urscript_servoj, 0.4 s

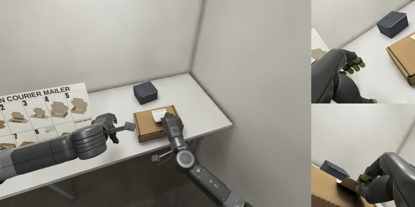R joints 2 20 -36 102 -77 -31 95, 496 -99 103, 82 13 -56, 56 3 83, 0, tips 15 40 124, 21 50 126, 4 51 124, -12 49 121, -27 49 109. L joints 55 42 -77 129 16 -90 92, 419 111 163, 19 -11 -98, -97 -17 -17, 70, tips 15 -4 124, 21 -89 125, 4 -89 125, -13 -90 122, -27 -88 110. Torso joints 388. Base. Head -7 46. Camera 71 -9 661, 69 -8 -72, -12 -99 0
servoj([0.0329, 0.3430, -0.6306, 1.7760, -1.3435, -0.5411, 1.6625]) # right
rq_move(255) # right
set_thumb([0.015, 0.040, 0.124]) # right
set_index([0.021, 0.050, 0.126]) # right
set_middle([0.004, 0.051, 0.124]) # right
set_ring([-0.012, 0.049, 0.121]) # right
set_little([-0.027, 0.049, 0.109]) # right
servoj([0.9617, 0.7290, -1.3474, 2.2589, 0.2796, -1.5747, 1.5997]) # left
rq_move(69) # left
set_thumb([0.015, -0.004, 0.124]) # left
set_index([0.021, -0.089, 0.125]) # left
set_middle([0.004, -0.089, 0.125]) # left
set_ring([-0.013, -0.090, 0.122]) # left
set_little([-0.027, -0.088, 0.110]) # left
set_torso([0.388])
set_base([0.000, 0.000, 0.0000])
set_head([-0.1203, 0.7984])

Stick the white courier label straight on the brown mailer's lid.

servoj([0.0193, 0.3408, -0.6347, 1.7541, -1.4051, -0.5411, 1.7225]) # right
set_thumb([0.016, 0.051, 0.120]) # right
set_index([0.020, 0.042, 0.123]) # right
set_middle([0.004, 0.047, 0.122]) # right
set_ring([-0.012, 0.048, 0.121]) # right
rq_move(70) # left
set_index([0.021, -0.090, 0.125]) # left
set_little([-0.027, -0.092, 0.108]) # left
set_head([-0.1218, 0.7983])
